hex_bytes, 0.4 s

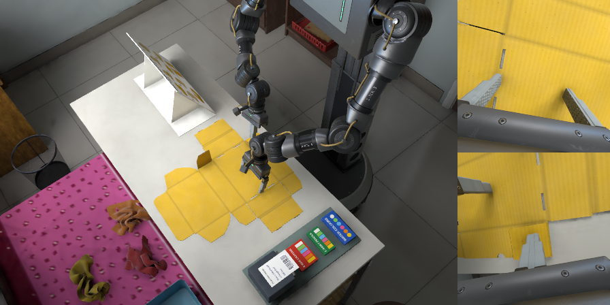R -9 1480 1034, -13 93 -35, -61 20 76, 0. L -18 1505 842, -21 97 -14, -57 0 82, 110. Base. Camera 1522, -6 84 54, 100 7 0

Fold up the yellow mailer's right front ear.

7FE79981785E8007F5FFF811806794800800800000800800800
